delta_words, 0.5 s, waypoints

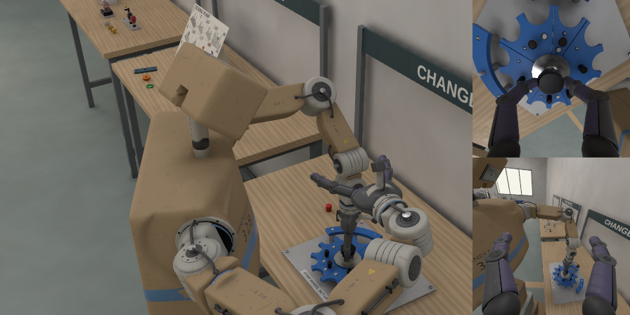R 177 727 1041, -29 7 95, 96 -3 29, 126, tips 0 -74 146, 0 74 147. L 238 1257 1395, 0 100 0, -24 0 -97, 38, tips 0 26 146, 0 -28 146. Base. Camera 1365, -4 55 84, 100 7 0

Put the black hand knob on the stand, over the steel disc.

R away 1 L down 2 away 1 ccw 56 open 8t500504500i500497500 B500500500
